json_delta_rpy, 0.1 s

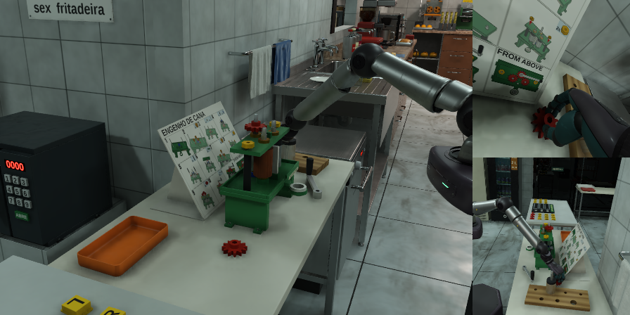R 570 -501 766, 0 0 -100, 71 -71 0, 20, tips 15 30 124, 24 64 125, 6 65 124, -10 43 56, -22 42 51. Base. Camera 591 1088 1380, 6 -94 -34, -100 -7 1

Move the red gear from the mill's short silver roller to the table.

{"arm": {"position": {"x": -0.3, "y": -0.2, "z": 2.4}, "grip": 0.20, "thumb": {"thumb_x": -0.5, "thumb_y": -5.0, "thumb_z": 1.0}, "index": {"index_x": 0.5, "index_y": 4.0, "index_z": 1.0}, "middle": {"middle_x": 0.0, "middle_y": 2.0, "middle_z": 0.5}}}
